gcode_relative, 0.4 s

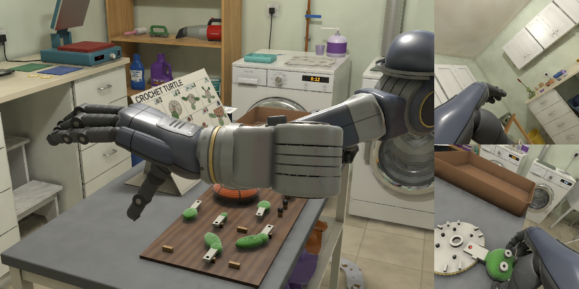R 408 -187 27, 27 8 -96, 29 -96 0, 42, tips 15 8 125, 15 86 125, 6 44 73, -10 40 63, -21 39 58. L 251 743 373, 71 29 -65, -60 -24 -76, 96, tips 15 12 123, 21 -106 124, 4 -106 125, -13 -107 122, -28 -104 102. Base. Camera -176 1064 597, 59 -73 -35, -78 -63 0

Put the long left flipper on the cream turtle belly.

T1 G91 G1 X1.4 Y52.1 Z27.4 A-2.6 B-2.0 C12.7 S33.5
T1 M100 (thumb) 0.0 -1.3 0.1
T1 M100 (index) 0.0 -1.8 0.0
T2 G91 G1 X-0.1 Y-0.3 Z0.2
